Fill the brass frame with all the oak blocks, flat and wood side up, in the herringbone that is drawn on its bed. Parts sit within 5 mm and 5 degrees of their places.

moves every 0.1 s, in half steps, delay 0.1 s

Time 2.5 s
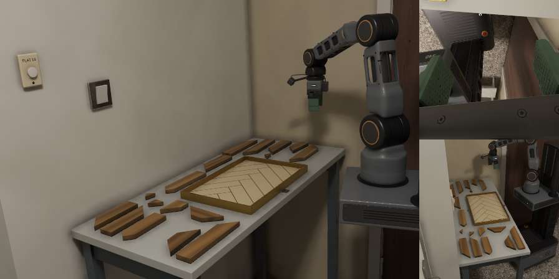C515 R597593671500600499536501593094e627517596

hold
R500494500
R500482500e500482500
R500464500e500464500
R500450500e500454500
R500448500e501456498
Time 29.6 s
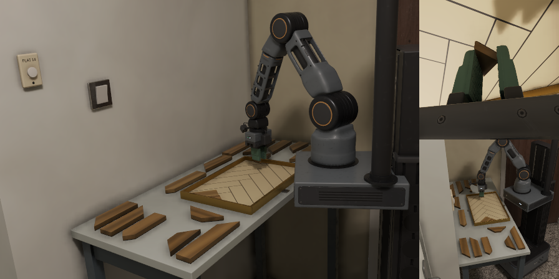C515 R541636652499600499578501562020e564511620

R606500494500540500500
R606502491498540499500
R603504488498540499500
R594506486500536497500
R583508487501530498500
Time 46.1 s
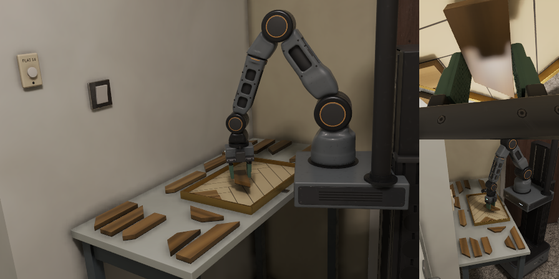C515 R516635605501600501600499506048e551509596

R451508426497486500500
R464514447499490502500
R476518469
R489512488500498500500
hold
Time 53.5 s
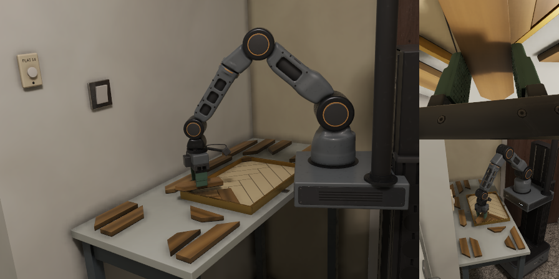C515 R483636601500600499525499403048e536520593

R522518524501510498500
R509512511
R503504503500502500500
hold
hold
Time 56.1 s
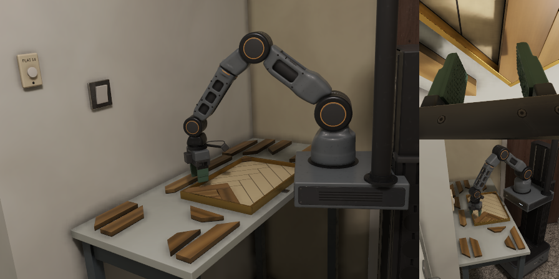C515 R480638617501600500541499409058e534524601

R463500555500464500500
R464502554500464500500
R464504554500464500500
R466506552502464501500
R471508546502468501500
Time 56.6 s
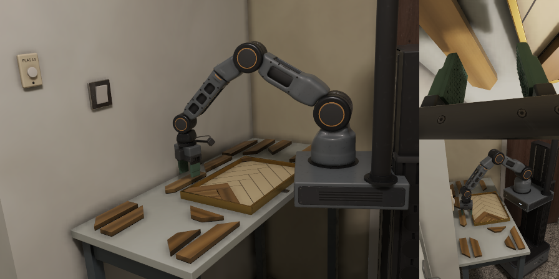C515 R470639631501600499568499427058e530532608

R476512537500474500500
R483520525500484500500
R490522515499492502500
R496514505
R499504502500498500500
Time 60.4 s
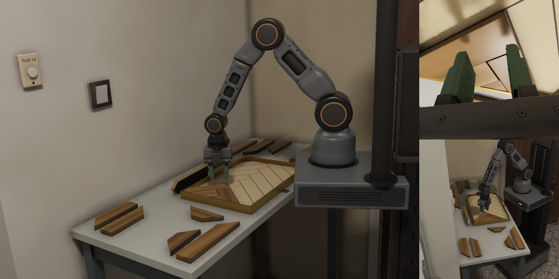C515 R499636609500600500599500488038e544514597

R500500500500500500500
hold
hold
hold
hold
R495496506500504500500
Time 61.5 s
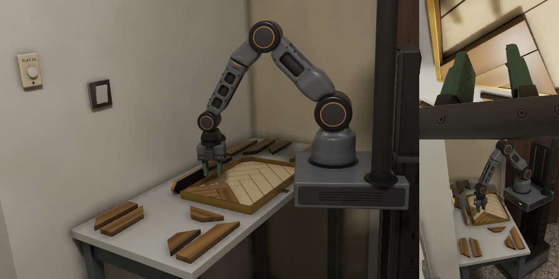C515 R492634614501600500597499476038e542516599

R432500563500534500500
R432500560502534501500
R439500553502530501500
R451502545500524500500
R468506531500518500500
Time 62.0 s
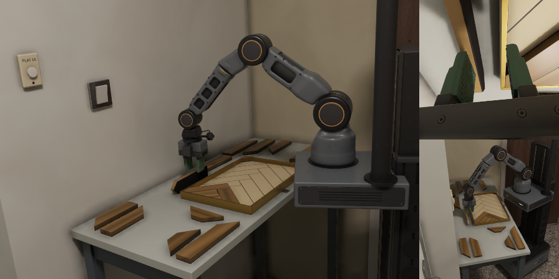C515 R475634629501600500586499450038e534526606

R480510517502510501500
R491506508500504503500
hold
hold
hold
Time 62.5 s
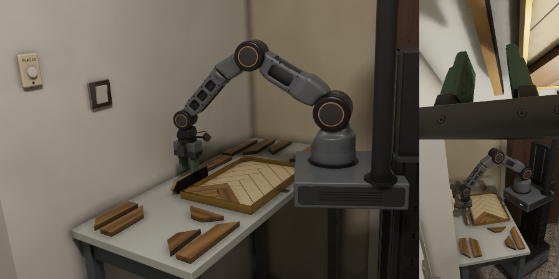C515 R471636632500600499583500444038e531531609

R501514498
R501526498
R501532498
R498528499
R500522500
R500516500
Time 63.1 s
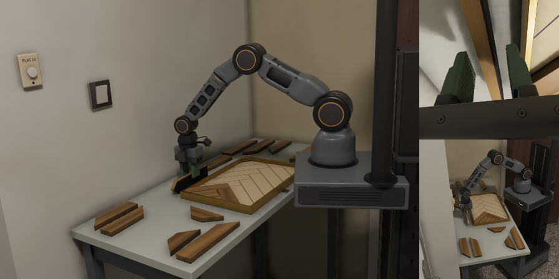C515 R471641632500600499583500444038e530534609

hold
hold
hold
R500500500500500500469
hold
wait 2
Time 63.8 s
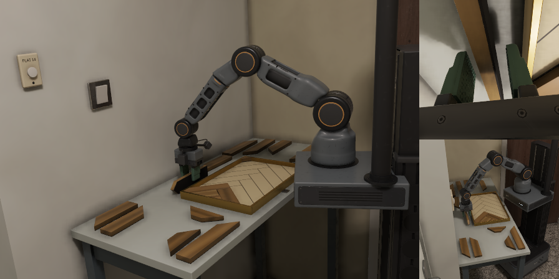C515 R471644632500600499583500444038e529535610

hold
hold
hold
hold
hold
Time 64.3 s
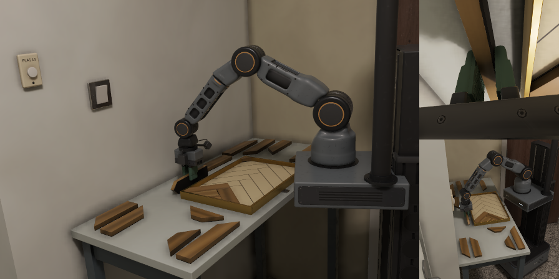C515 R471644632500600499583500444016e529535610

hold
R500494500
R500490500
R492486501505504504500
R480488499511506512500
R464492498516510522500
R454496498520514525500
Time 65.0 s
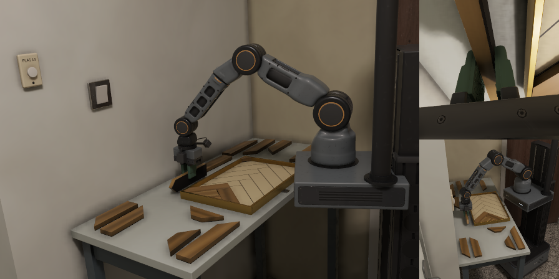C515 R470641632496600503581505442016e529533609

R448500500522516527500
R446502498523516525500
R454504498522514524500
R466506497519510521500
R481508497515506516500
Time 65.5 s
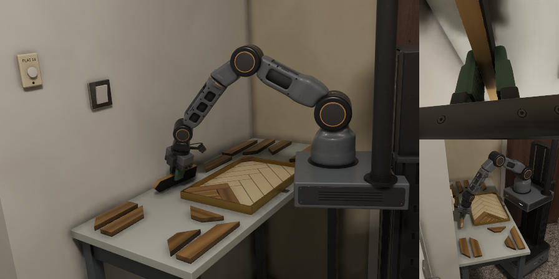C515 R457642632476594523569533436016e527535604

R490508496512504513500
R497506497
R500504500503500503540
R500500500500500500540
R500500500500500500540
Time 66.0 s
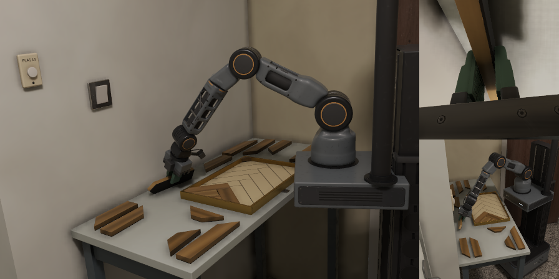C515 R454644631468589532563545437016e526536601

R500500500500500500540
R500500500500500500540
R500500500500500500536
hold
hold
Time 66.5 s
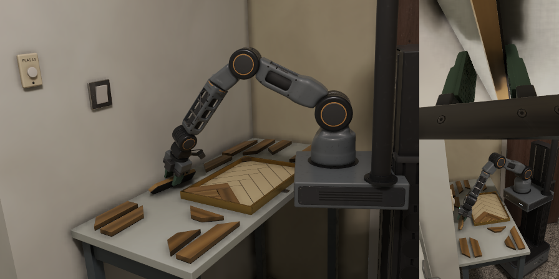C515 R454644631468589532563545437040e525536601

hold
hold
hold
R504502495
R509506492
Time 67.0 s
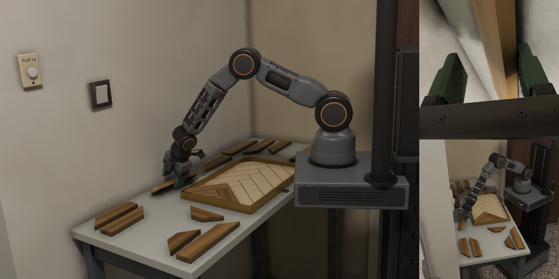C515 R454644631468589532563545437059e525536601

R512508489
R510508488
R509506489
R508504491
R509502492498500499500
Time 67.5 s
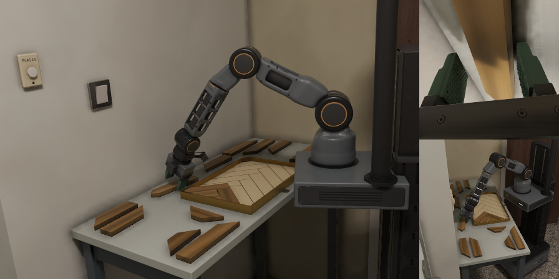C515 R457646628468589532564545437058e526535600

R509498492
R505494497497500495500
R503490500491500489500
R499490502485500484500
R497488503482500481500
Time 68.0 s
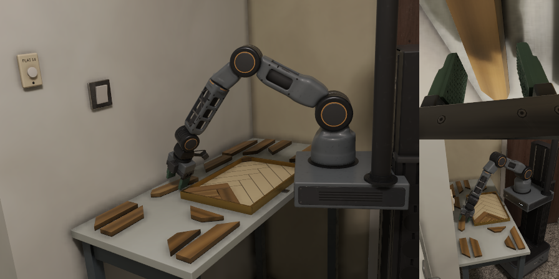C515 R459644627473592528566539435058e526534600

R497492503479500479500
R499494502474500478500
R497498500473500476500
R497502500476500476500
R499502502482500481500
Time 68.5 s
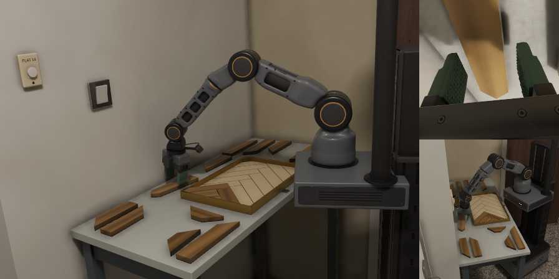C515 R458643628492599508571511430058e525538604

R500502500488500487500
R500500500492500493500
hold
hold
hold
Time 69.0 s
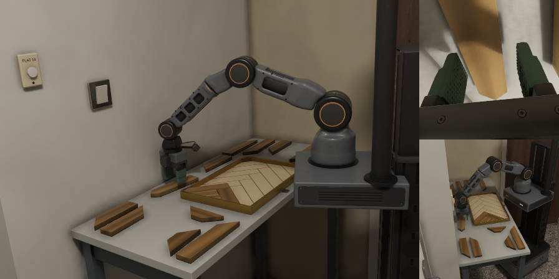C515 R457643628500600500571499430058e523543607

R493506505
R489510509500502500500
R492516509
R496518505
R499518502
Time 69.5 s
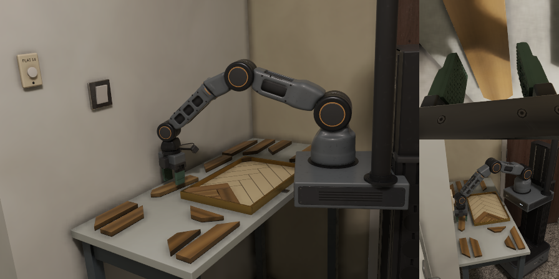C515 R456645629501600500570499429058e522546608

R500514500
hold
hold
R500500500
R500500500500500500480
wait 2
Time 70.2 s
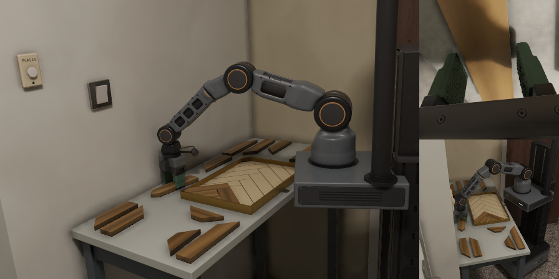C515 R456648629500600500570500429058e521548608

hold
hold
hold
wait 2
R500484500
R503468497500498500500
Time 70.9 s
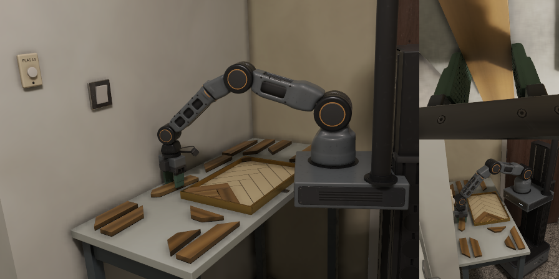C515 R456648629500600500570500429049e521548608

R518450489500492500500
R538444477500484500500
R561454463500472500500
R580472450500464500500
R588490444500460497500
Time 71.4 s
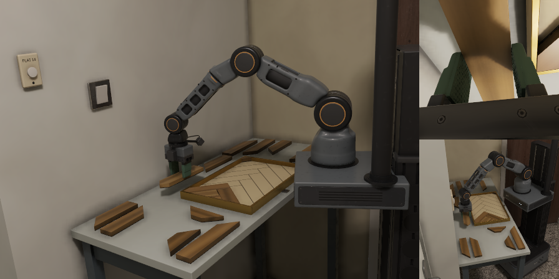C515 R465636624500600500580500440049e527535605

R591496444500458497500
R591500444498458499500
R591500444500458500500
R591500444500460500500
R591500444498460499500
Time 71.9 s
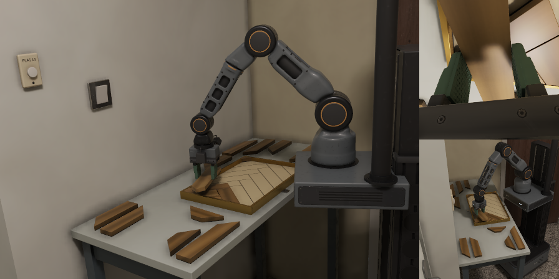C515 R489636609500600500596500474049e538519598

R591500444500460497500
R588502447501460498500
R579504452500464500500
R568508458498470499500
R546512471498478499500
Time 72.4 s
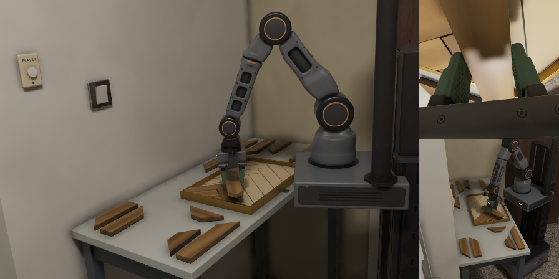C515 R512636596500600500600500508049e548510591

R528516482498486499500
R512512492
hold
hold
hold
R499504502502500501500
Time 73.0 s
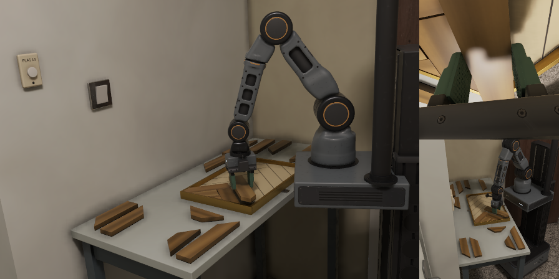C515 R517639593501600500599499516049e548510590

R497508500
R497512500
R498512499
R500514494499500502500
R498514490
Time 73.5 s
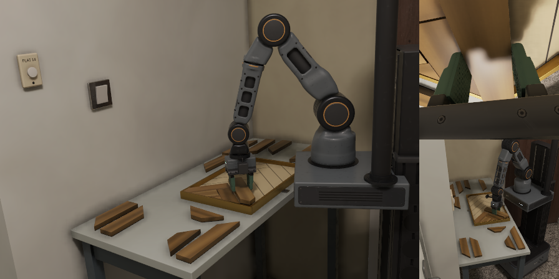C515 R517641593500600500599500516049e546512590

R497510492
R498506496500500500510
R500504497500500500507
hold
hold
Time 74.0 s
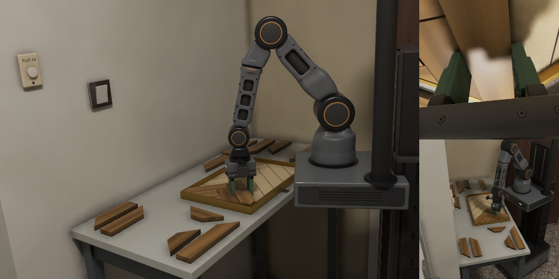C515 R516643592500600500599500517049e544513589

hold
hold
hold
hold
R495486496500498500500
R489476491500494500503
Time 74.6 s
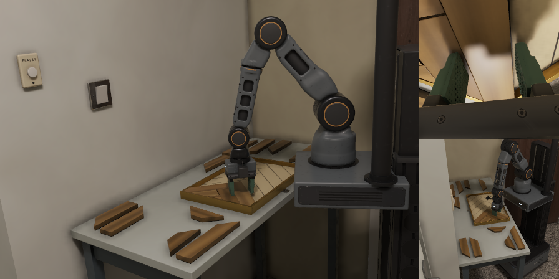C515 R516644591500600500599500517056e544513589

R473474476500484500500
R456480465500476500500
R443486453501468498500
R436492445501462498500
R432496441500460500500
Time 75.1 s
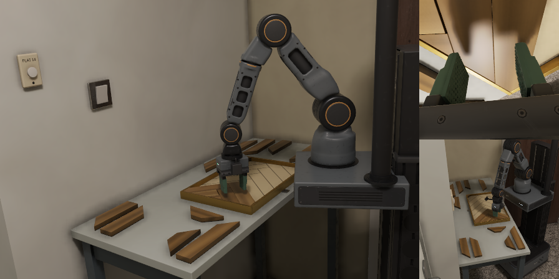C515 R508638584500600500595500532056e545512585

R432500441500460500500
R433502442498460499500
R432504444498462499500
R440508451500466500500
R450514457499470502500
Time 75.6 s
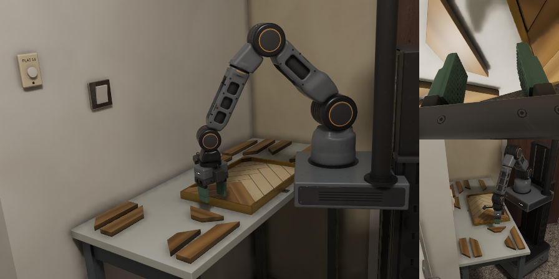C515 R491638569501600500577499564059e538518577

R467520471499480502500
R481524486500490500500
R494516495500496500500
R498506499
hold
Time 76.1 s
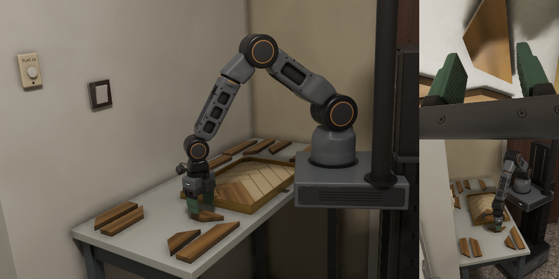C515 R483643562501600500566499575059e532525573

hold
R499512502
R499522502
R499526502
R500518500
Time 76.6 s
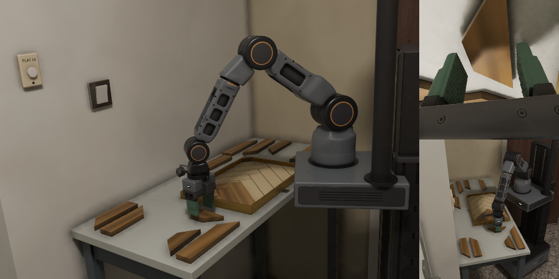C515 R483645562501600500566499575059e531526573

R500510500
hold
hold
R500498500500500500479
hold
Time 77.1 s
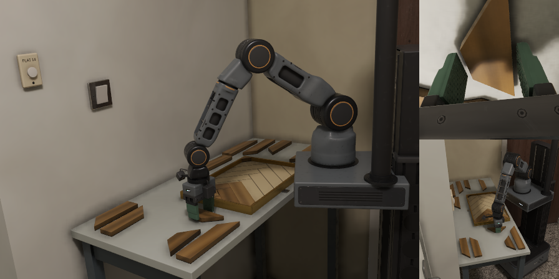C515 R483648562501600500566500575059e530528572

hold
hold
hold
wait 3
R500486500
R502468504
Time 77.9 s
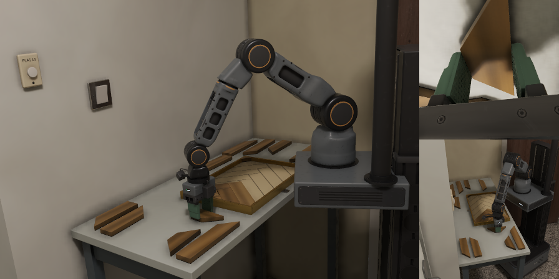C515 R483648562501600500566500575048e530528572

R507452517500508500500
R514448533500518500500
R522458551500530500500
R527474563500536500500
R529488570500540500500
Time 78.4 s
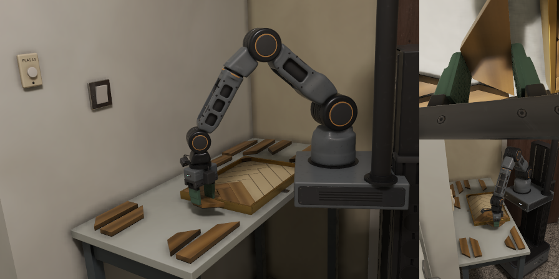C515 R485637568500600500574500567048e536520577

R529494570500540500500
R529498570501540498500
R529500570501540498500
R529500570500540500500
R531500571500540500500
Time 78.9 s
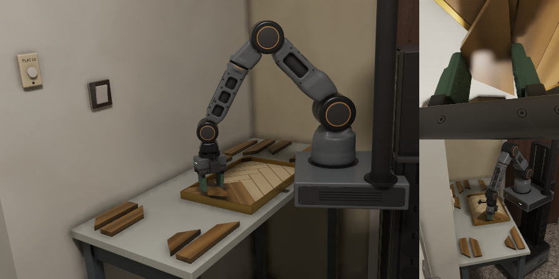C515 R493636587501600500593499536048e541516586

R531500571500540500500
R529500570502540501500
R529500570501540498500
R529498570501540498500
R529498570500540500500
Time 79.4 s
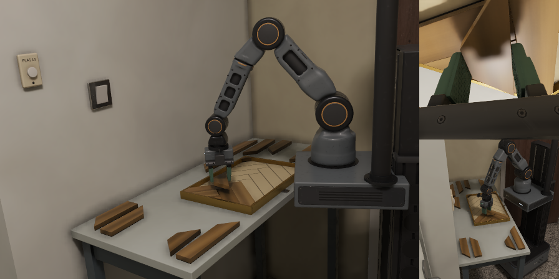C515 R500636605500600500600500500048e544514596

R531500571500540500500
R529500570500540500500
R529500570503540500500
R529500570503540500500
R529500570500540500500
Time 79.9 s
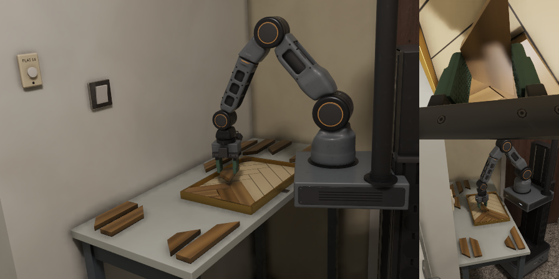C515 R507636624500600499593500464048e548513605

R531500571500540500500
R531498571500540500500
R529498570501540498500
R529500570501540498500
R529500570500538500500
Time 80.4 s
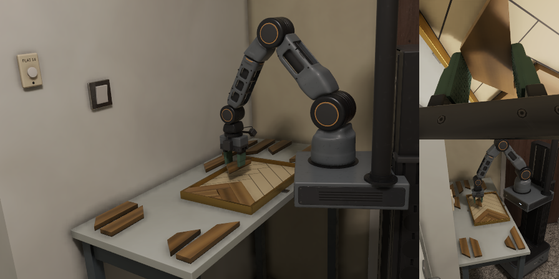C515 R515635642500600499575499433048e552515614

R529498570500540500500
R531500569500540500500
R531502569501540498500
R529500570503540500500
R529502570502538501500
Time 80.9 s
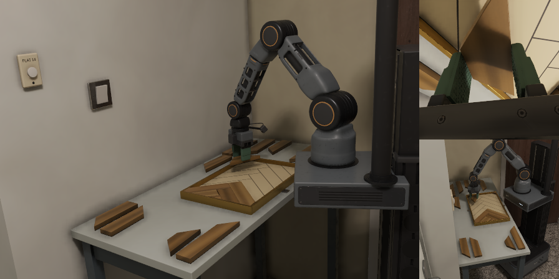C515 R522636661500600499546499411048e556517624

R527504563500534500500
R524508552500530500500
R514514536501522498500
R509516521501512498500
R502512510500506500500
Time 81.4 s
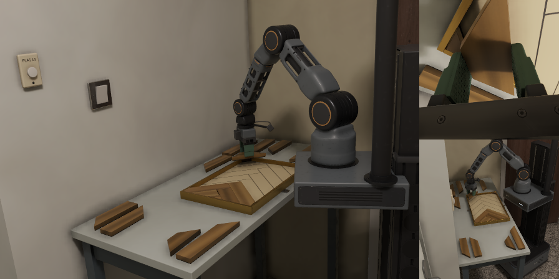C515 R528638675500600499519499402048e559522632

hold
hold
R500498500
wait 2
R500502500500498500500
R501506498
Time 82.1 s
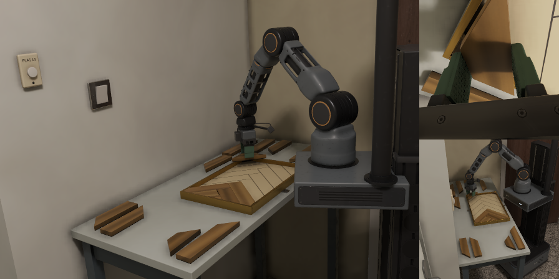C515 R529639677500600499516499401048e559523633

R501510498
R500514500
R499514504
R499514507
R499510504
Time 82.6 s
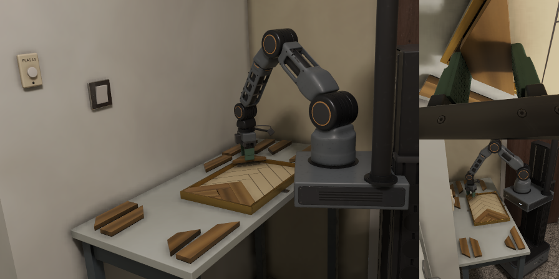C515 R529642677500600499517499401048e558525634

R499506502502498501510
R499504502502498501507
hold
hold
hold
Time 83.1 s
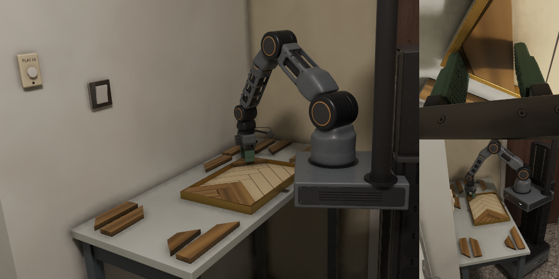C515 R529643677500600500517500401058e557526635

R500500500
hold
hold
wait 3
R497488500500498500500
R492478503500494500503
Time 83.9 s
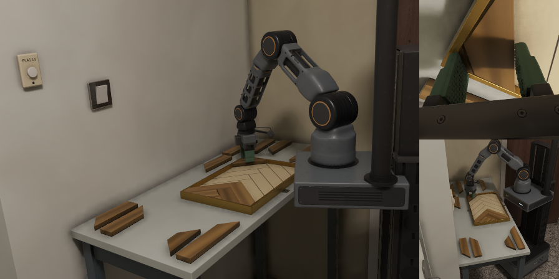C515 R529643677500600500517500402055e557526635

R479476509500486500500
R468480512500480500500
R454486516500472500500
R447490518500466500500
R445496521500464500500
